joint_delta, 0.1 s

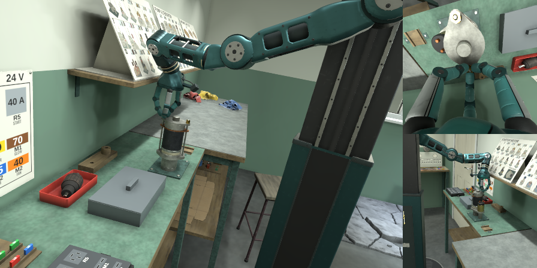R joints 87 56 38 -36 -107 -69, 45 -552 215, 2 -6 -100, 92 -40 4, 7, tips 0 -11 152, 10 6 152, -10 6 152. Torso joints 812. Base. Camera 821 -28 462, -86 -41 -31, -47 86 18

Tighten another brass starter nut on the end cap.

R505535429531484591509t500523486i474485480m527484479 B500500500
